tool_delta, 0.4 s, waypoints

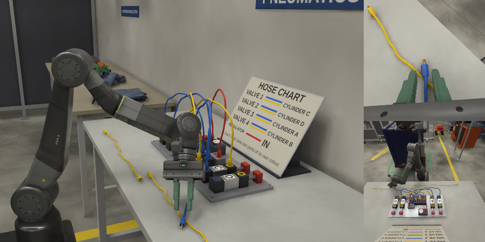R 11 505 851, -2 80 -59, -98 9 17, 24. Base. Camera 551, 0 30 95, 100 -2 0

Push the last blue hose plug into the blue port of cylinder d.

R496500530502498499500 B500500500
